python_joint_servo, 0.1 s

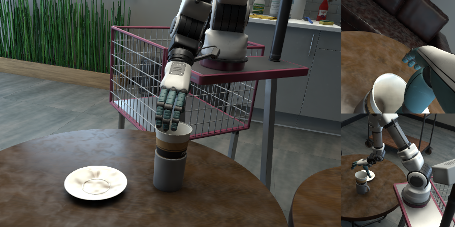R joints 36 34 -25 143 149 42 -158, 555 -461 812, 7 -6 -100, 74 -67 9, 96, tips 15 -30 113, 21 121 115, 4 121 116, -13 122 113. Camera 1170 -877 1117, -78 51 -36, 51 85 9
arm.servo_j([0.628, 0.597, -0.434, 2.492, 2.603, 0.740, -2.756])
arm.gripper.move(0.096)
arm.move_thumb(0.015, -0.030, 0.113)
arm.move_index(0.021, 0.121, 0.115)
arm.move_middle(0.004, 0.121, 0.116)
arm.move_ring(-0.013, 0.122, 0.113)

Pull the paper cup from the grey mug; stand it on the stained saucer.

arm.servo_j([0.573, 0.678, -0.492, 2.487, 2.608, 0.817, -2.721])
arm.move_thumb(0.015, -0.021, 0.118)
arm.move_index(0.021, 0.115, 0.119)
arm.move_middle(0.004, 0.116, 0.120)
arm.move_ring(-0.013, 0.115, 0.117)
